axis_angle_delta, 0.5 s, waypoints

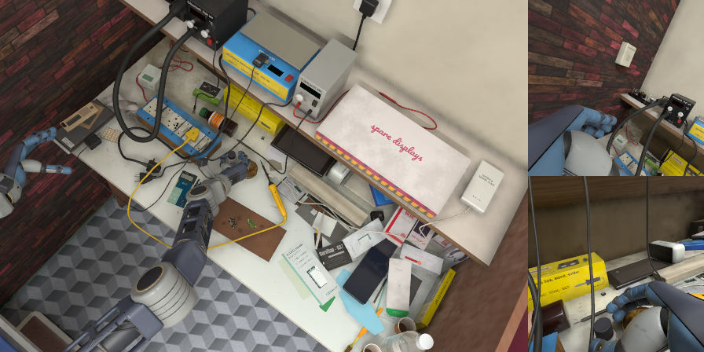R 992 -59 44, 59 61 -53, 72 -70 0, 33, tips 13 17 104, 20 62 106, 5 62 105, -8 34 56. L 639 145 352, 85 -41 -32, -44 -90 -1, 81, tips 13 10 103, 18 -89 104, 3 -89 105, -11 -90 102. Camera 467 -397 1248, 40 17 -90, 59 -80 11

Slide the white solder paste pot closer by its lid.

right position: 0.3 0.5 -0.4; gripper: 2.4; thumb: 0.0 0.4 0.0; index: 0.0 -0.6 0.0; middle: 0.0 -0.5 0.0; ring: 0.0 0.0 0.0
left position: 0.0 0.0 0.0
